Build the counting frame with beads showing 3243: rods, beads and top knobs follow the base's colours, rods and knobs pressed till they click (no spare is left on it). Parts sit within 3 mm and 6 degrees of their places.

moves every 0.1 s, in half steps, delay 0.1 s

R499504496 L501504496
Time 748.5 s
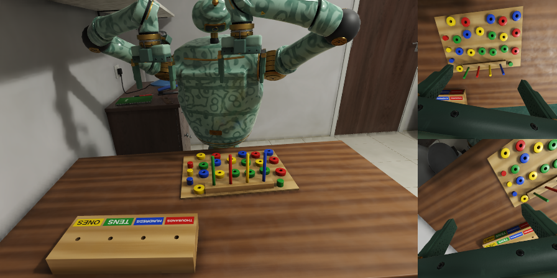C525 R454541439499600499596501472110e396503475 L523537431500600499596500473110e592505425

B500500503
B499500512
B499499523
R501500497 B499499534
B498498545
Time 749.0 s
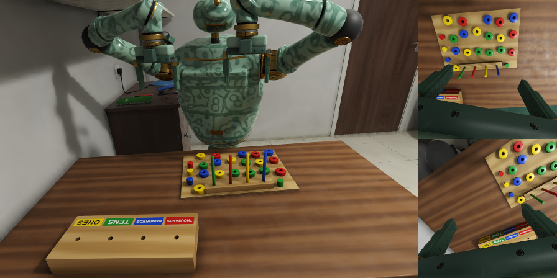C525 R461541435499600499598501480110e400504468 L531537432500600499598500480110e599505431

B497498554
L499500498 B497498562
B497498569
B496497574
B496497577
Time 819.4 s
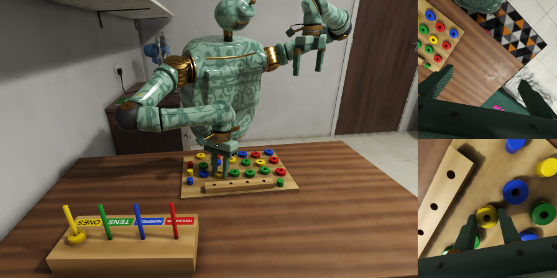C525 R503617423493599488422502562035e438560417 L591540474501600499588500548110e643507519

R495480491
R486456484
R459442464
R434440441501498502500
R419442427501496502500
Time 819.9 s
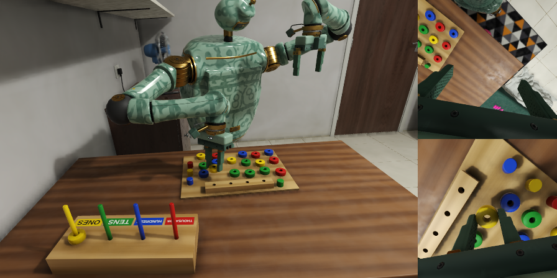C525 R492603413493599489421501561035e428551420 L591540474501600499588500548110e643507519

R414448425500492500500
R410452422500490500500
R410456420500490500500
R409458418498490501500
R409460418498488501500
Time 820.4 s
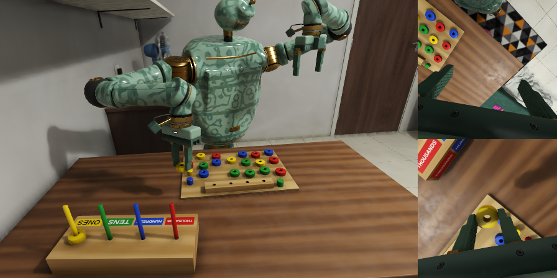C525 R466590393494599488416501554035e412541432 L591540474501600499588500548110e643507519

R406460417498486501500
R406462417498488501500
R406466415498488501500
R406468415498488501500
R406470415499490503500
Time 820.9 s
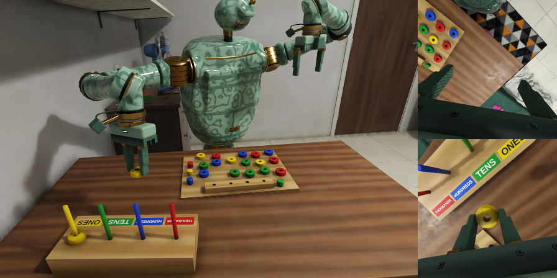C525 R442580374496599488411502545035e408538436 L591540474501600499588500548110e643507519

R406472415499492503500
R410476415498494501500
R419484423498496501500
R439494441
R463502462e493488509
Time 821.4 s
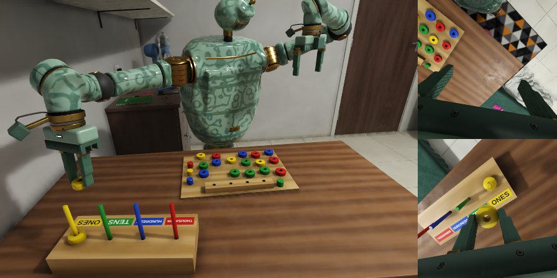C525 R419574355496599488408501540035e415537428 L591540474501600499588500548110e643507519

R481504477e483488519
R493504486
hold
hold
hold
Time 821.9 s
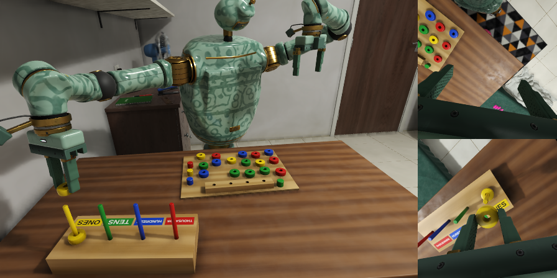C525 R417575354495599487408501540035e417536427 L591540474501600499588500548110e643507519

hold
R494514479
R488524466
R492526471
R496524484498500501500
R499522492
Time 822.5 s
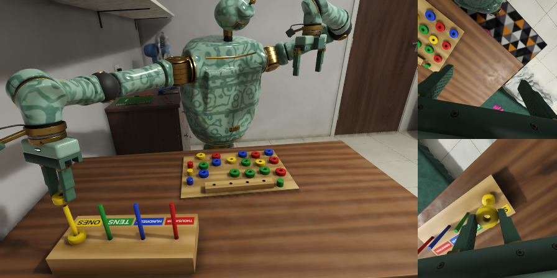C525 R415579350495599488408501540035e420538424 L591541474501600499588500548110e643507519

R498522494
R500524494
R500528494
R500536494
R499542492
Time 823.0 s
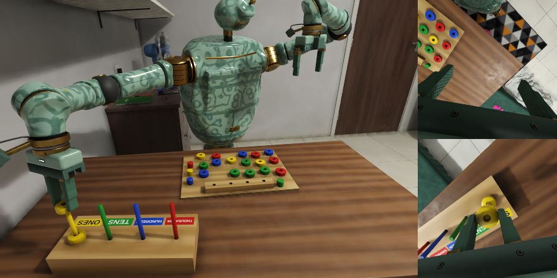C525 R415585350495599487408501540035e420540425 L591540474501600499588500548110e643507519

R499556492
R500568494
R500564494
R498550494
R497528492
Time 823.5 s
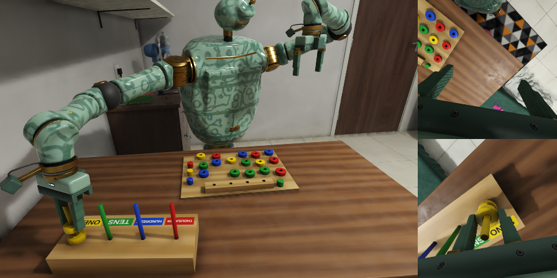C525 R415601350495599487408501540035e420545425 L591540474501600499588500548110e643507519

hold
R500506494
hold
hold
R500506494502500499510
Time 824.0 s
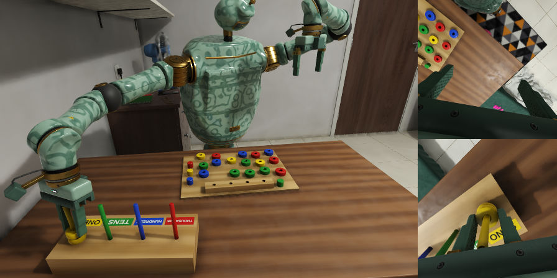C525 R415601350495599487408501540035e420546425 L591540474501600499588500548110e643507519

hold
hold
hold
R500500494
R504482499
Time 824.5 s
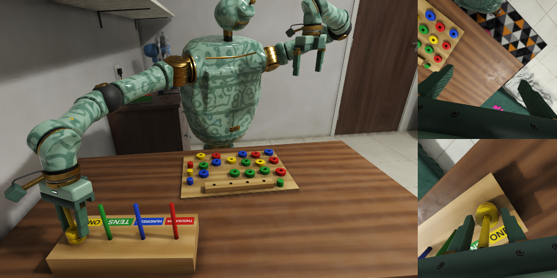C525 R416601350495599487408501540045e420546425 L591540474501600499588500548110e643507519

R514464510
R543466536500502500500
R569478562500504500500
R583494578502508499500
R590504585502510499500
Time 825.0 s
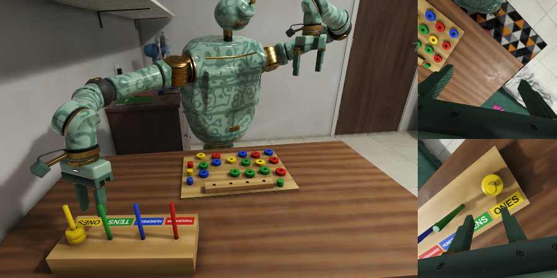C525 R429595363495599487410501543045e410541433 L591540474501600499588500548110e643507519

R590510585502514499500
R590512585502518499500
R590516585504522499500
R590518585504522499500
R590520585502524499500
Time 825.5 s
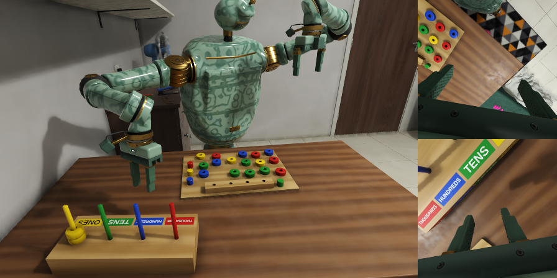C525 R456598388492599488419501559045e407540437 L591540474501600499588500548110e643507519

R590520585502526499500
R592520584502526499500
R592522584502526499500e522510477
R592524584502526499500e533514469
R589522583502524499500
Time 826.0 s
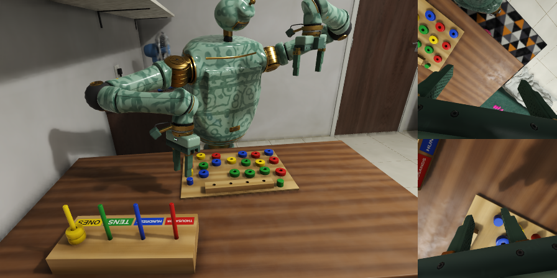C525 R478602409490599489434502575045e416547428 L591540474501600499588500548110e643507519

R590522585502522499500
R589522583502520499500
R591520582502518499500e591536457
R589520583502514499500e605520454
R585518578502510499500e612504458
